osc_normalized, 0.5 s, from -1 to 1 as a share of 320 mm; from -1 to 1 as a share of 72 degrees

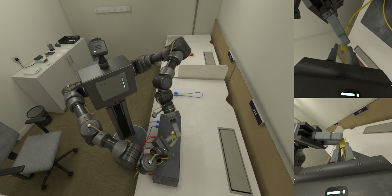R 661 122 459, -25 94 -23, 83 9 -55, 15. L 659 147 473, 77 -13 -63, -53 42 -74, 31. Base. Camera 925 -137 1127, -63 31 -71, 52 85 -9

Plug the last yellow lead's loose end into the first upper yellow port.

[0.000, 0.000, 0.000, 0.000, 0.000, 0.000, 1.00, -0.112, 0.061, 0.027, -0.062, 0.100, 0.120, 0.44, 0.000, 0.000, 0.000]
